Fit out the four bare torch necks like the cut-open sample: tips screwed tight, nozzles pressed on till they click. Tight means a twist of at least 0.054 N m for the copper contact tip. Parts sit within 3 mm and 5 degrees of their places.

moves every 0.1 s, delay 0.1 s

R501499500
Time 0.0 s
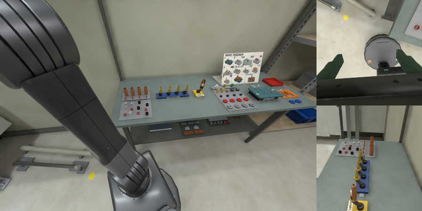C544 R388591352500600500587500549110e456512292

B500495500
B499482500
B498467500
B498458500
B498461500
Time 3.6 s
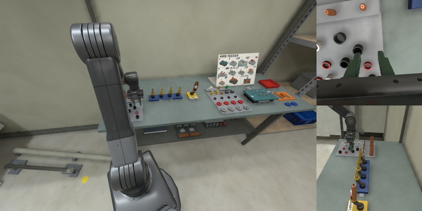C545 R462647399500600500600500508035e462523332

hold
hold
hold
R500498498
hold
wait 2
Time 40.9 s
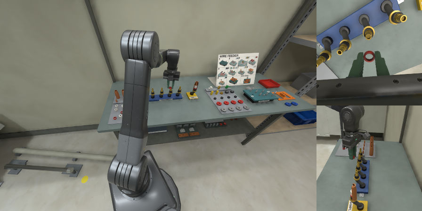C545 R528620420500600500596500471022e490530342

R540501519501505500500
R530504513501504499500
R518505508500504499500
R507503504
R502500500
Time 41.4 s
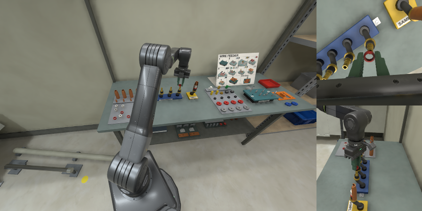C545 R546622430500600499592500462022e500541352

hold
hold
hold
hold
R499505499
R499510499
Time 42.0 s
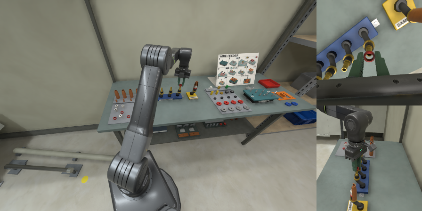C545 R547622430500600499592500461022e501541353

R500513499
R500513499501500500500
R500512498
R499510498
R499508499
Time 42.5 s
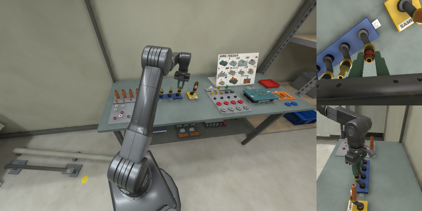C545 R547629430500600500592500461022e501543354

R500507499
R500504499
hold
hold
R500500499500500500515
R500500499500500500511
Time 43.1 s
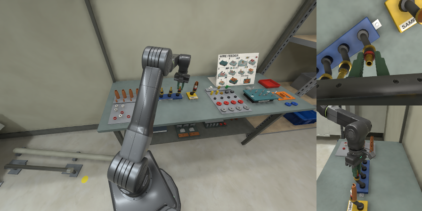C545 R547631430500600500592500461022e502543355

hold
hold
hold
hold
R499492499
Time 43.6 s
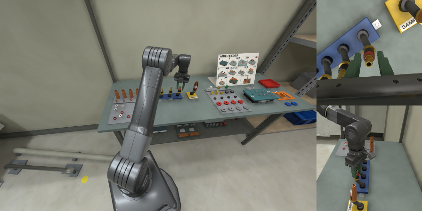C545 R547632430500600500592500461033e502544355

R499480499
R499472498
R497470497500499500500
R488475492500498500500
R473485485500497500500
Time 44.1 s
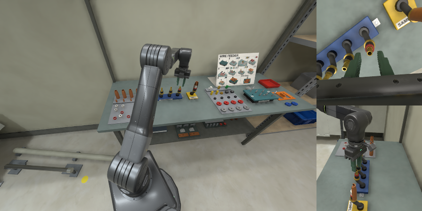C545 R546621430500600500593500462033e500541352

R461496478500495500500
R454503475500495500500
R452507474500494500500
R452509474500492500500
R452510474500491500500
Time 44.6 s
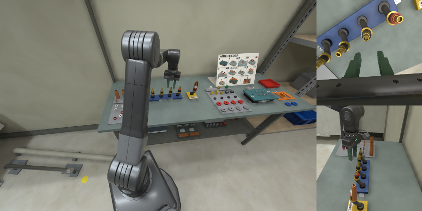C545 R524621418500600500596500471033e490529341

R453511474500491500500
R453512474500491500500
R453512474500490501500
R453512474500490501500
R453513474500491500500
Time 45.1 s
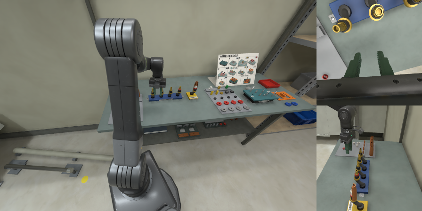C544 R499627405500600500599500489033e478521329

R453514474500491500500
R453515474499490500500
R453515475500490501500
R453516475500491501500
R454516475500491501500
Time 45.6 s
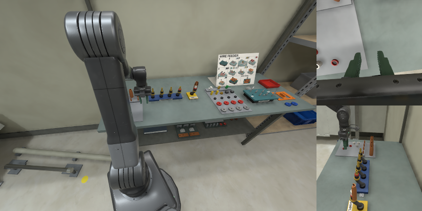C544 R474636392500600500600500506033e469517322

R454517475500491500500
R456518476500492500500
R460518478500494501500
R468517482500495501500
R479514488500496501500
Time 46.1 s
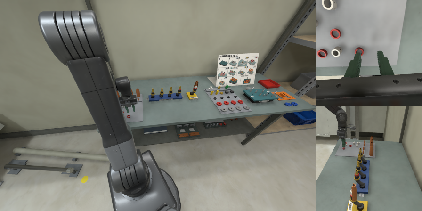C544 R451645379500600500598500520033e460517319

R489509493500497501500
R496504497
R499500499500499500500
hold
hold
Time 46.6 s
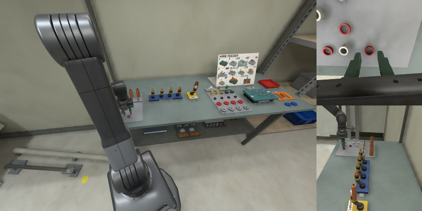C544 R447649377500600500597500524033e456518319

R500507500
R500515499
R500517499
R500513499
hold
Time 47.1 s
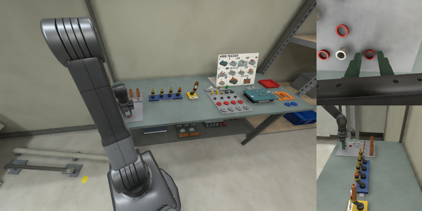C544 R447654377500600500597500524033e454520323

R501502499
hold
hold
R500499500500500500467
hold
hold
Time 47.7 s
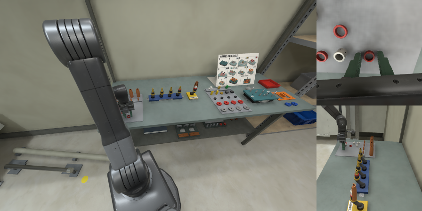C544 R447656377500600500597500524033e454521325

hold
R500497499
R500487499
R501475500
R508464504500502500500
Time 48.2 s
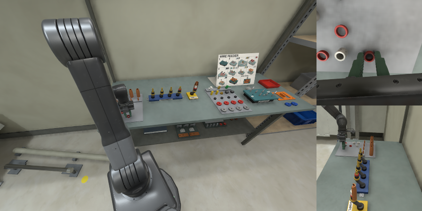C544 R447654377500600500597500524022e454520323

R518458509500504500500
R528461516500505500500
R536468521500505500500
R541475525500506500500
R543479526500508499500
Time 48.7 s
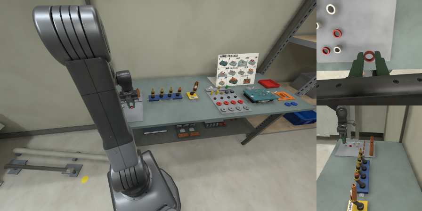C544 R458634384500600500598500518022e464515314

R544483527500509499500
R544485527500509499500
R545487527500509500500
R545488527500509500500
R545490527500509499500
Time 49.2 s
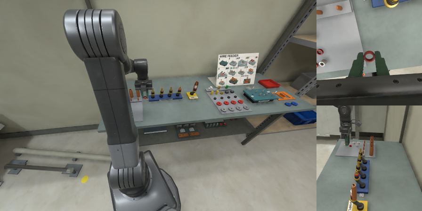C544 R481625398499600500600501502022e471517321

R545491527500509499500
R545492527501509499500
R545493527501509500500
R545495527500509500500
R545496527500508499500
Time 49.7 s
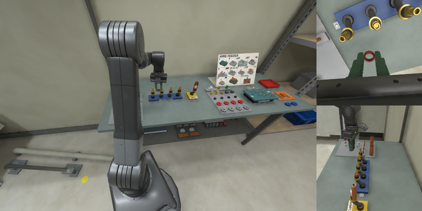C544 R505621413500600500599500486022e480523333

R543498526501507499500
R538501522501506500500
R528504516500505500500
R517505510500504499500
R507502504
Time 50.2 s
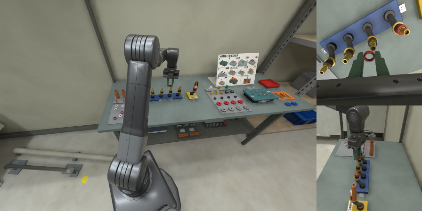C545 R526621426499600499596501473022e490533346

hold
hold
hold
R500505499
R500510499
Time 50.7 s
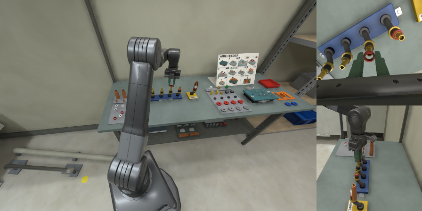C545 R528622428500600500596500472022e491534348

R500513499
R499513498
R499513498
R499511499
R500508499
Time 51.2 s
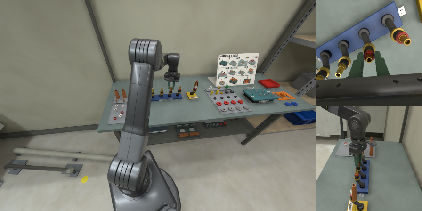C545 R528629428500600500596500472022e492536349

R500506499
R500503499
hold
hold
R500500499501500500515
R500500499501500500511
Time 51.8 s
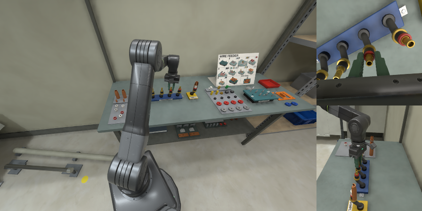C544 R528631428500600500596500472022e492537351

hold
hold
R499491499
R499479499
R498469498
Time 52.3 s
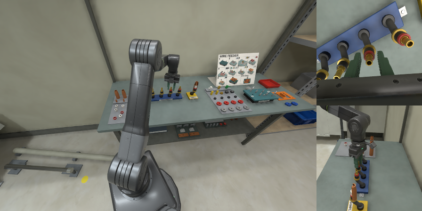C545 R528630428500600500596500472033e492536350

R495465496500499500500
R484470492500497500500
R467481485499496500500
R454492480499495500500
R449500478500494500500
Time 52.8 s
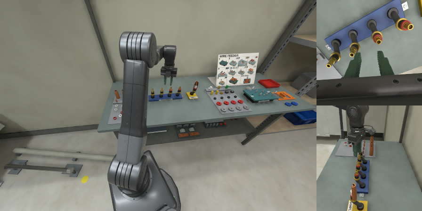C545 R518616424500600500597500476033e487530343

R449506477500492500500
R449509477500491500500
R449511477500490501500
R449512478500490501500
R450514478500490500500
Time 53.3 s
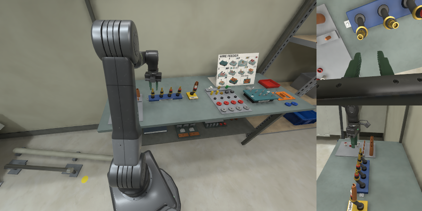C544 R492621412500600500600500492033e476522331

R450515478500490500500
R450516478500490501500
R451516478500490501500
R451518478500490500500
R451519479500490500500
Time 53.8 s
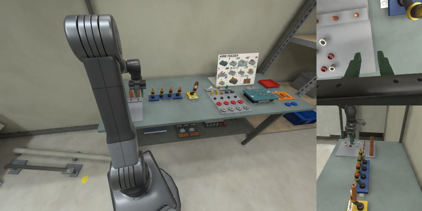C544 R465629401500600500599500510033e466519325

R452521479500491501500
R453522479500491501500
R455523480500492501500
R459524482500493500500
R469523485500494500500
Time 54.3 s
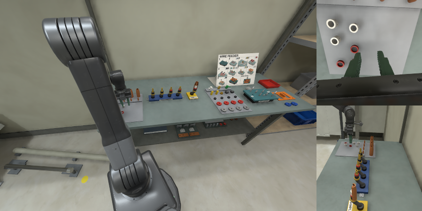C544 R440642391500600500596500526033e455520323

R480519491500495501500
R491512495500496501500
R497505498
hold
hold
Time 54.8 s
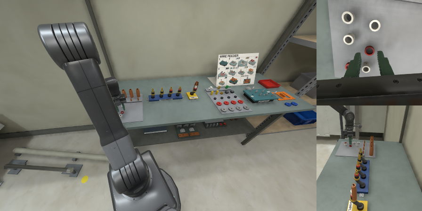C544 R432649387500600500594500533033e449523326

R501499499
hold
hold
R501500499
hold
R501499499
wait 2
R501507500
R500515500
R500516500
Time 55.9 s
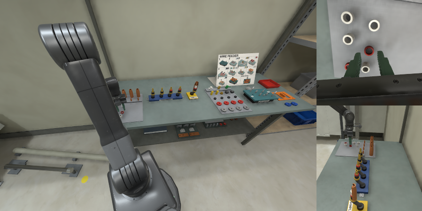C544 R433650387500600500594500533033e448523327

R500512499
R501507499
hold
hold
hold
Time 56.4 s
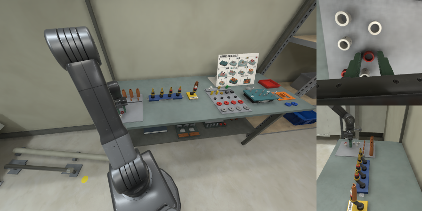C544 R433656387500600500594500533033e446525330

R500499499500500500467
hold
hold
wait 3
R501493499
R500481499
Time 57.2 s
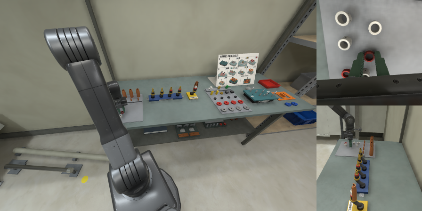C544 R433656387500600500594500533022e446525330

R505467501500501500500
R514458506500503500500
R525457512500505500500
R534463516500506500500
R541470519500506500500
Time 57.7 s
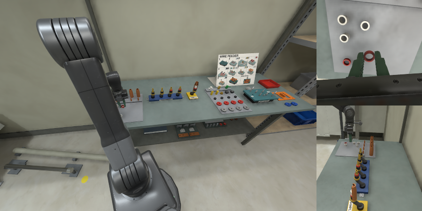C544 R438639390500600500596500529022e454519322

R545476521500508500500
R547480522500509499500
R548483522500509499500
R548485523500509499500
R548487523500510500500
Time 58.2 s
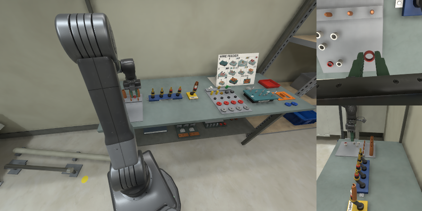C544 R462626402500600500599500515022e464518323

R549489523500510500500
R549491522501509499500
R549492522501509499500
R549494523500510499500
R548497523500509500500
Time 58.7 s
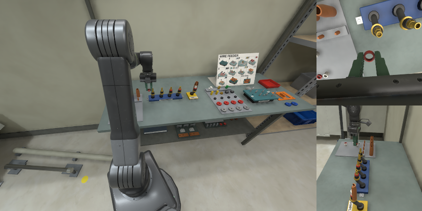C544 R488621414500600500600500497022e473522332

R545499521500507500500
R536501516501506499500
R524504510501505499500
R512505505
R505502502500502500500
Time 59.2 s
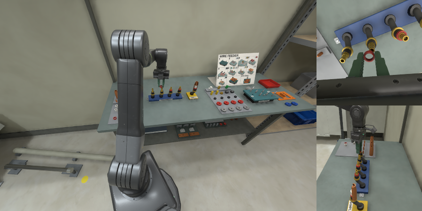C545 R509621424500600500599500484022e482529342

R501500499500501500500
hold
hold
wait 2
R498499499
hold
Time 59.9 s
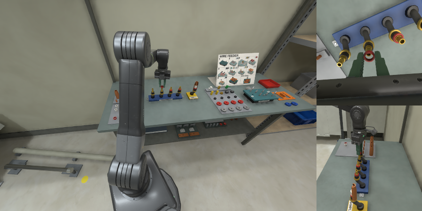C545 R510622425500600500598500483022e483530343

hold
hold
R499504498
R499510498
R499513499
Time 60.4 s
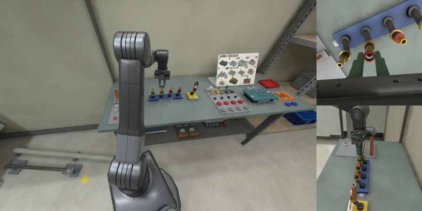C545 R509623425500600500598500483022e482530343

R499513499
R499512499
R500510498
R500508498
R500508498
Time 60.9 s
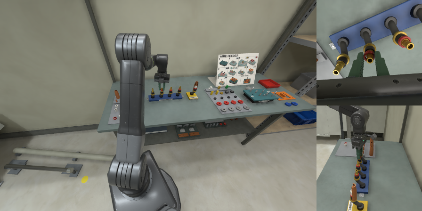C544 R509629425500600500598500483022e483531346

R500509498
hold
hold
hold
R499499499500500500515
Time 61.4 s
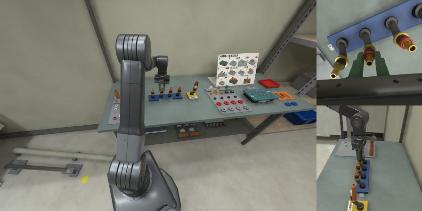C545 R509632425500600500598500483022e483532346

R499499499500500500511
hold
hold
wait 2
R500497499
R500486499
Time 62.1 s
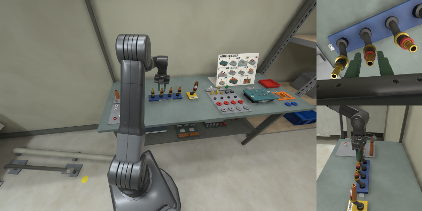C545 R509632425500600500598500483033e483532346

R500475498
R498470497500499500500
R494472495500498500500
R481481488500497500500
R467492480500495500500
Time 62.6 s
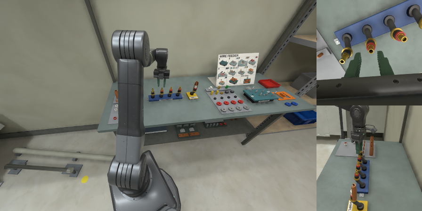C545 R508620424500600500599500484033e482529342

R458501474500494500500
R455506472500493500500
R454509471500492500500
R454511471500490500500
R454513471500490500500
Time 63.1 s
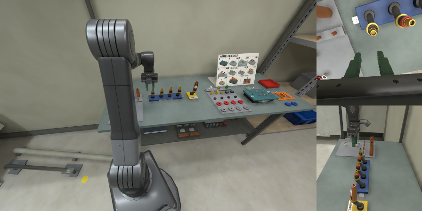C544 R485622411500600500600500497033e473521330

R454514471500490500500
R454514472500490501500
R455515472500489501500
R455516472500489500500
R455516472500490500500
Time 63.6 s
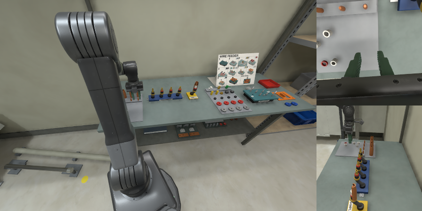C544 R461630396500600500599500517033e465518321

R455516472500490501500
R456517473500490501500
R456519473499490500500
R457520473499490500500
R460520475500492501500
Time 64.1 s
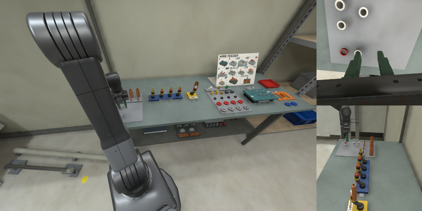C544 R437640382501600500594499535033e455517317

R465519478500493501500
R474516484500494501500
R484512490500495501500
R494507495
R499502498
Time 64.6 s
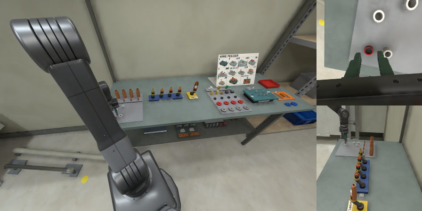C544 R423649373500600500589500545033e446520317

hold
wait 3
R501500500
hold
R501499500
hold
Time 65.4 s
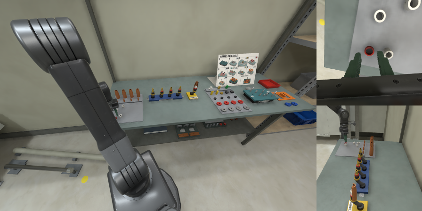C544 R423649373500600500589500545033e446520317

hold
R500507500
R500515500
R501517500
R501513499
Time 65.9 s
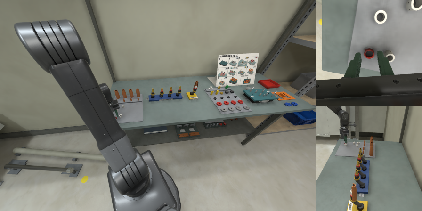C544 R423653373500600500589500545033e444521319

R501507499
hold
hold
hold
R500499499500500500467
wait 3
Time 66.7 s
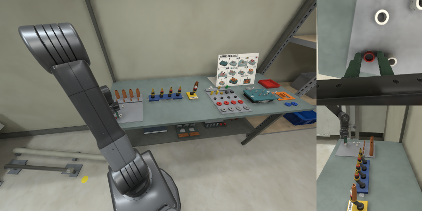C544 R423656373500600500589500545033e443523322

hold
hold
R501493499
R501481499
R505468502500501500500
R512458508500503500500
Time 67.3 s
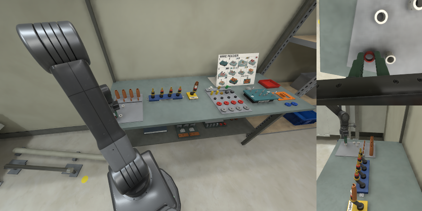C544 R423652373500600500589500545022e444521319

R521457515500504500500
R531463521500505500500
R537470526500507499500
R540476528500509499500
R541480529500509500500
